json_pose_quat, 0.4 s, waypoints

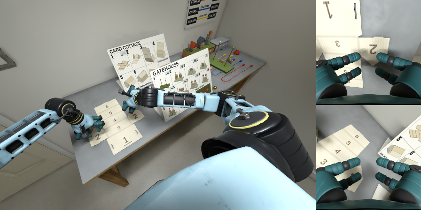R 551 -160 131, 76 17 -63, 52 -73 44, 28, tips 19 -22 109, 19 23 109, -19 23 109, -19 -23 109. L 524 55 53, -1 -14 -99, 2 99 -14, 29, tips 19 22 109, 19 -22 109, -19 -22 109, -19 22 109. Base. Camera 116 -45 610, 51 -36 -78, -58 -81 0
{"right": {"position": [0.551, -0.160, 0.131], "rotation": [0.082, 0.828, 0.357, 0.423], "gripper": 0.028, "thumb": [0.019, -0.022, 0.109], "index": [0.019, 0.023, 0.109], "middle": [-0.019, 0.023, 0.109], "ring": [-0.019, -0.023, 0.109]}, "left": {"position": [0.524, 0.055, 0.053], "rotation": [0.002, -0.012, -0.997, 0.070], "gripper": 0.029, "thumb": [0.019, 0.022, 0.109], "index": [0.019, -0.022, 0.109], "middle": [-0.019, -0.022, 0.109], "ring": [-0.019, 0.022, 0.109]}, "base": [0.000, 0.000, 0.000]}

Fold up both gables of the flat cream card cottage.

{"right": {"position": [0.531, -0.151, 0.055], "rotation": [0.010, 0.980, 0.145, 0.134], "gripper": 0.029}, "left": {"position": [0.528, 0.057, 0.030], "rotation": [0.002, 0.001, -0.998, 0.070], "thumb": [0.019, 0.023, 0.109], "index": [0.019, -0.023, 0.109], "middle": [-0.019, -0.023, 0.109], "ring": [-0.019, 0.023, 0.109]}}
